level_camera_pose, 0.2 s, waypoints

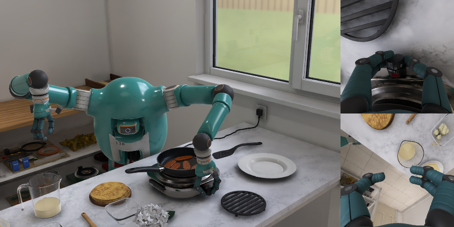R -507 582 1460, 0 100 0, -16 0 -99, 48, tips 0 -33 129, 12 32 131, -12 32 131. L 132 848 1472, 12 99 10, -89 15 -42, 27, tips 0 23 144, 12 -15 144, -12 -27 147. Base. Camera 1662, -1 32 95, 100 3 0
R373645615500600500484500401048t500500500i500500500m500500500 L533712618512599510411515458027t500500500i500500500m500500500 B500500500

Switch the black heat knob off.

R373646615500600500484500401048 L533712618524595519413530460012t500492498m500515496
